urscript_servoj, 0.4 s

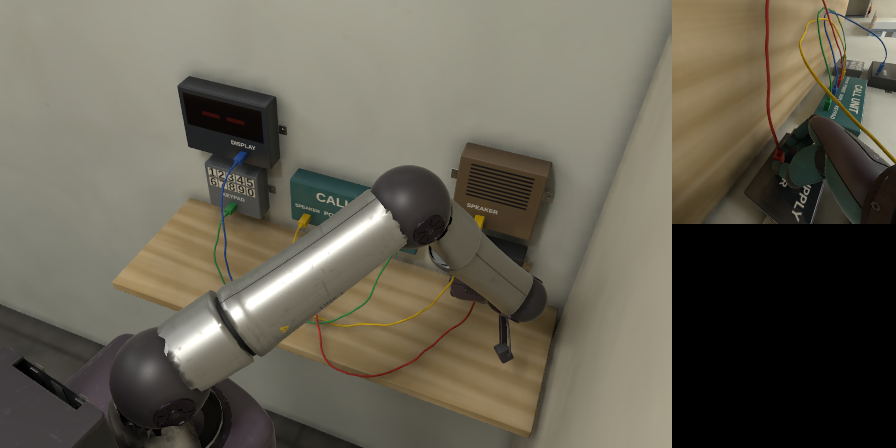R joints 31 66 -2 73 -108 -56 -28, 665 -193 69, 81 -1 -59, -16 96 -24, 3, tips 16 34 124, 16 60 126, 7 45 63, -10 43 56, -22 41 51. Torso joints 791. Base. Camera -195 -396 990, 63 39 -67, 53 -85 1
servoj([0.5458, 1.1602, -0.0337, 1.2742, -1.8822, -0.9815, -0.4870])
rq_move(247)
set_thumb([0.016, 0.034, 0.124])
set_index([0.016, 0.060, 0.126])
set_middle([0.007, 0.045, 0.063])
set_ring([-0.010, 0.043, 0.056])
set_little([-0.022, 0.041, 0.051])
set_torso([0.791])
set_base([0.000, 0.000, 0.0000])

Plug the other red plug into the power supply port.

servoj([0.5469, 1.1590, -0.0319, 1.2771, -1.8765, -0.9777, -0.4929])
rq_move(223)
set_thumb([0.016, 0.027, 0.124])
set_index([0.015, 0.068, 0.126])
set_middle([0.007, 0.045, 0.064])
set_ring([-0.010, 0.042, 0.058])
